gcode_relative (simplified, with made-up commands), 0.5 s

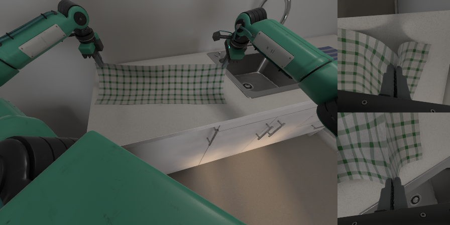R 768 97 1042, 30 18 -94, 80 48 35, 3. L 467 619 1046, 15 10 -98, 85 50 18, 2. Camera 122 41 1383, 55 32 -77, 50 -87 0

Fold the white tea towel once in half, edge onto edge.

T1 G91 G1 X64.7 Y24.5 Z76.4 A9.2 B-14.5 C-1.5 S3.3
T2 G91 G1 X62.4 Y33.2 Z77.9 A4.4 B-8.3 C-0.4 S3.2
